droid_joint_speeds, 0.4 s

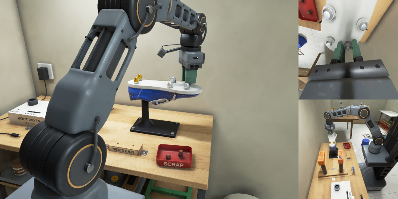R joints 11 33 72 0 75 45, 586 -97 951, 0 1 -100, 83 56 0, 23. Torso joints 385. Base. Camera -197 -277 1203, 85 36 -39, 39 -92 -1

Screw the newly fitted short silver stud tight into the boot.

[0.00, 0.00, 0.00, -0.01, 0.00, -2.19, 0.76, 0.000, 0.000, 0.000, 0.000]
